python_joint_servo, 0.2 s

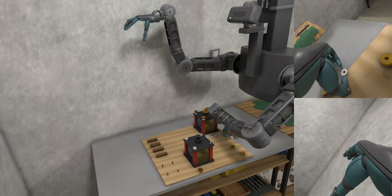R joints 88 13 -9 81 10 -94 8, 666 -286 709, 59 -6 -81, 80 -7 59, 96, tips 15 -12 123, 21 106 124, 4 106 125, -13 107 122. L joints 53 6 -98 101 88 -94 -101, 176 -47 19, 0 -1 -100, 94 -34 0, 18, tips 17 -24 107, 17 -70 107, 7 -44 75, -10 -40 67. Torso joints 358. Base. Camera 970 881 830, -25 -88 -39, -94 31 -10
right.servo_j([1.535, 0.233, -0.165, 1.413, 0.182, -1.643, 0.135])
right.gripper.move(0.096)
right.move_thumb(0.015, -0.012, 0.123)
right.move_index(0.021, 0.106, 0.124)
right.move_middle(0.004, 0.106, 0.125)
right.move_ring(-0.013, 0.107, 0.122)
left.servo_j([0.930, 0.112, -1.709, 1.768, 1.538, -1.635, -1.765])
left.gripper.move(0.018)
left.move_thumb(0.017, -0.024, 0.107)
left.move_index(0.017, -0.070, 0.107)
left.move_middle(0.007, -0.044, 0.075)
left.move_ring(-0.010, -0.040, 0.067)
torso.move(0.358)
base.move(0.000, 0.000, 0.000)

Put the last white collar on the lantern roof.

left.servo_j([0.915, 0.108, -1.724, 1.738, 1.519, -1.619, -1.789])
left.gripper.move(0.019)
left.move_thumb(0.017, -0.023, 0.107)
